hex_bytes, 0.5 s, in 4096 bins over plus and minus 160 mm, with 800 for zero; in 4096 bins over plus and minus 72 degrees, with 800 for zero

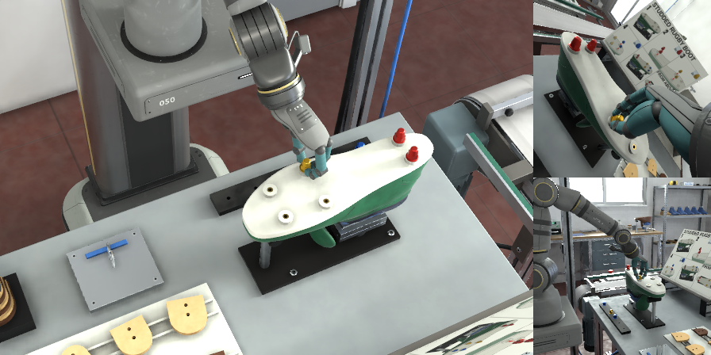R 109 1025 764, 0 100 0, 65 0 -76, 8, tips 12 28 104, 20 47 105, 5 51 106. Base. Camera 1223, 4 81 58, 100 -5 0

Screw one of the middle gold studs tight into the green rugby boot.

80680B801809804B49FFF8008008008008008008007F67EB800800800
